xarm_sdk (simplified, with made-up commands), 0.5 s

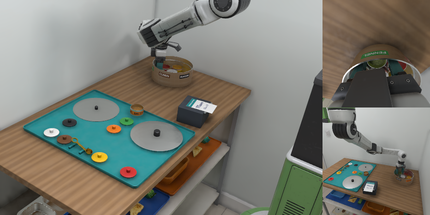R 780 -313 43, 0 0 -100, 63 -78 0, 62. Base. Camera -203 1237 893, 45 -74 -50, -82 -56 10
arm.set_servo_cartesian([779.7, -312.8, 43.1, -179.9, 0.1, 38.9])
arm.set_gripper_position(561)
base.move(0.0, 0.0, 0.0)

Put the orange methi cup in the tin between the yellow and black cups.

arm.set_servo_cartesian([779.2, -312.6, 63.6, -180.0, 0.0, 38.9])
arm.set_gripper_position(534)
base.move(0.2, -0.2, 0.0)
